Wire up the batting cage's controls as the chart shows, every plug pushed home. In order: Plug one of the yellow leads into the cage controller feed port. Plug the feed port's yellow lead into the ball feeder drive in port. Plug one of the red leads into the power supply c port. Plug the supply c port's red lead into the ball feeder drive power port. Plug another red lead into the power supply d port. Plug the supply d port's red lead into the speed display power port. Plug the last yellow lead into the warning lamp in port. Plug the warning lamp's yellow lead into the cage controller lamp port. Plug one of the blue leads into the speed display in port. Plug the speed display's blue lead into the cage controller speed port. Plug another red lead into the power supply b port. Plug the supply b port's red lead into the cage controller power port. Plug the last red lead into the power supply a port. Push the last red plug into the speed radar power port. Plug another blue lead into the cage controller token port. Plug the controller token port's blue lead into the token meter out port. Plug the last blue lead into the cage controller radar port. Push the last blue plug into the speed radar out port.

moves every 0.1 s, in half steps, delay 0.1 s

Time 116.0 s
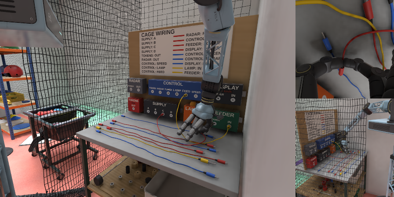C512 R570594453488599510412494453000t500484657i530616664m500505660r470615665e540445372

R483502467499508502500i500492505r500492505e505490472
R488518477i500492505r500493505
R495528490i500493504r500495503
R498522499i500493504r500496502
Rr500499500
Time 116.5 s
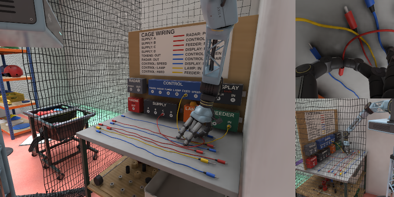C512 R567597447487599509410493457000t500484657i530606671m500505660r470604672e541445368

Ri500493504r500498501
Ri500493504r500496502
Ri500494503
Rt500505498i500498501m500493495r500502499
Rt500501499i500506496m500503498r500514491
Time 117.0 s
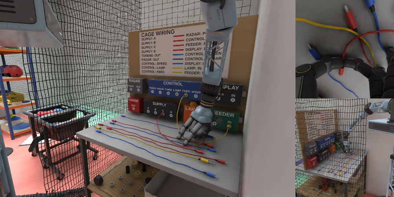C512 R566597447487599509410492457000t500484657i530605671m500505660r470601674e541445368

Rt500496501i500517487m500512500r500516489
Rt500495501i500516488m500513501r500515489
Ri500513490m500511501r500513490
Rm500505500
Rt500499500i500502498m500501500
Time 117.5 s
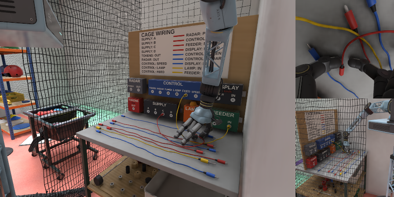C512 R567598447488599510410493457015t500480658i530624657m500518660r470623659e541445368

hold
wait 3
R500498500
R500484500
R500466500
R496454507
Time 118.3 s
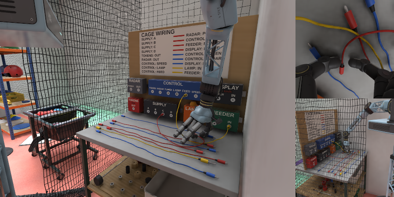C512 R567595447488599510410494457016t500479658i530625657m500518660r470625657e541442367

R490454518
R487460527
R487470527
R490482518
hold
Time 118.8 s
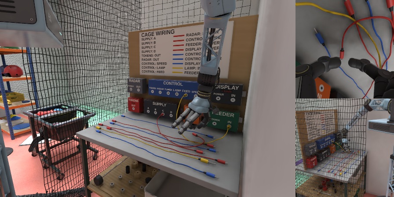C512 R564586452488599510410494457016t500479658i530625657m500518660r470625657e541435370

hold
hold
R506522494500502500500
R512544489500506500500
R510552488
R508544494500504500500
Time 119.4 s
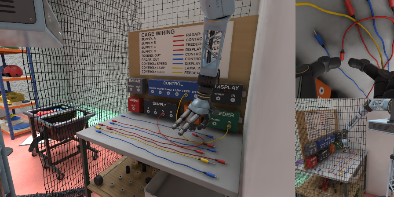C512 R565590452488599510409493459016t500479658i530625656m500518660r470625657e541438370

R503538497
R503534499
R500522500
hold
hold
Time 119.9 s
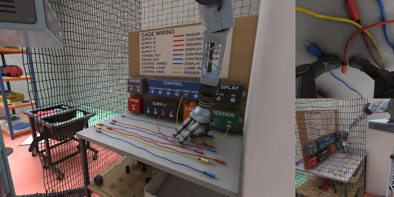C512 R566599451488599510409493460015t500480657i530625657m500518660r470625657e541445372

R498506499500500500500t500502501m500497500
Rt500504501m500495500
hold
Rt500503501m500495500
Rt500503501m500496500
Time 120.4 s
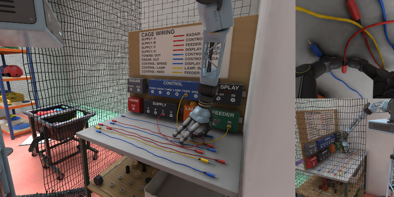C512 R566599451489599511408494460008t500483657i530625657m500514660r470625657e541445372

Rm500496500
Rt500498501m500500501
Rt500503499i500497503m500493497r500498502
Rt500507496i500495505m500486492r500495505
Rt500510495i500493506m500482489r500491508
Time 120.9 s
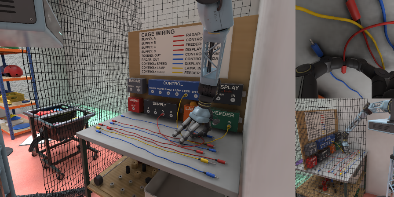C512 R566599451489599510408494460002t500485656i530623658m500510659r470624658e541445372

R498492493t500510495i500492506r500492507
R498472480t500511495i500492506r500492506
R501452471i500492506r500492506
R498440468t500508497i500492505m500488494r500494504
R498438468t500504499i500492505m500493497e503444457
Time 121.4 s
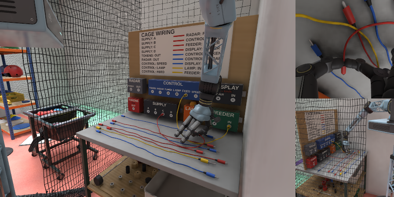C512 R566592447489599510408494460000t500486657i530613666m500508659r470609669e541437367

R498438468t500505498i500492505m500492496
R499442468499502502500i500492505r500497502
R500446473497506501500t500506497i500492505m500491495r500496502
R501458477494512500500i500492504
R506470481490516499500m500492496r500498501
